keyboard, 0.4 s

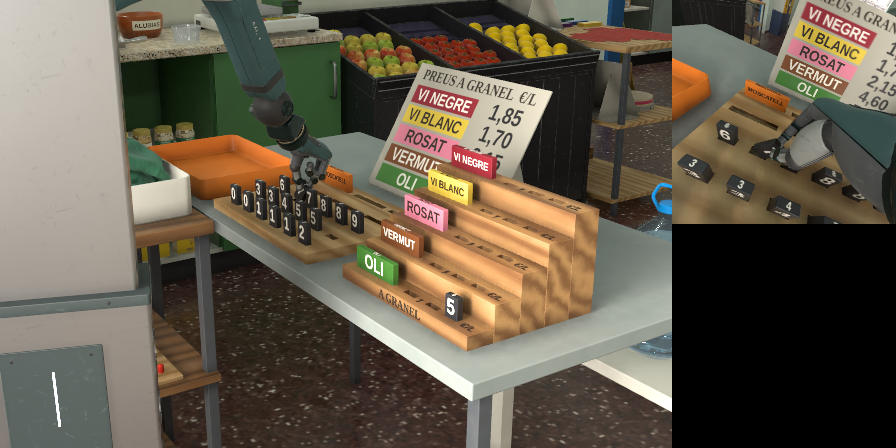R -70 556 1874, -20 93 30, 88 4 47, 1, tips 15 35 124, 16 57 125, 7 44 64. Base. Camera 1398, 0 33 95, 100 1 0

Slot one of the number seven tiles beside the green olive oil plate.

> d3 r50 s14 x1
